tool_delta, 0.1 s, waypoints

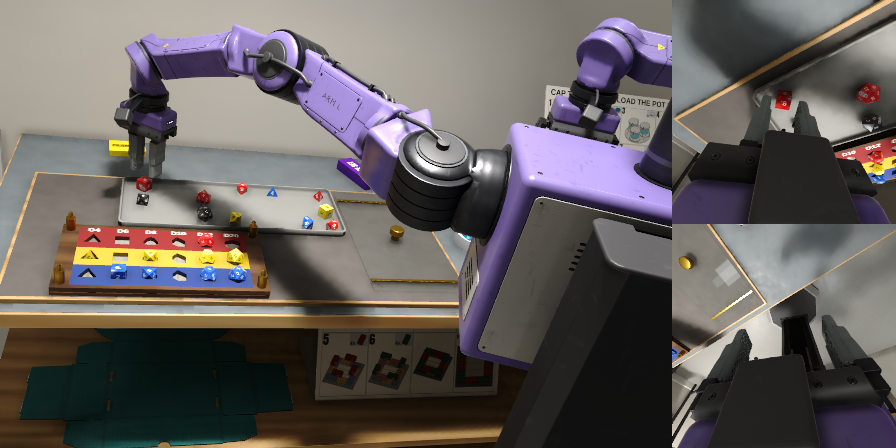R 448 405 963, 0 100 0, 99 0 -15, 94. L -254 606 1138, 0 100 0, 90 0 -43, 33. Base. Camera 1519, 10 50 86, 98 -19 0

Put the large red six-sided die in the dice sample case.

R500500500 L500500513 B500500499
